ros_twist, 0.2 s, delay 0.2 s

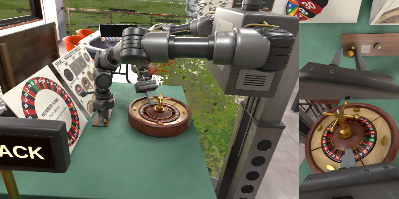R 383 -95 59, -38 64 -67, 86 51 0, 0. L 596 46 22, 0 0 -100, -21 -98 0, 37. Base. Camera 387 861 557, 1 -89 -45, -100 -4 6

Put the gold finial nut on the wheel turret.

right_twist: {linear: {x: 0.000, y: 0.000, z: 0.000}, angular: {x: 0.00, y: 0.00, z: 0.00}}
right_gripper: {position: 0.000}
left_twist: {linear: {x: 0.000, y: 0.000, z: 0.000}, angular: {x: 0.00, y: 0.00, z: 0.00}}
left_gripper: {position: 0.000}
cmd_vel: {linear: {x: 0.000, y: 0.000}, angular: {z: 0.00}}
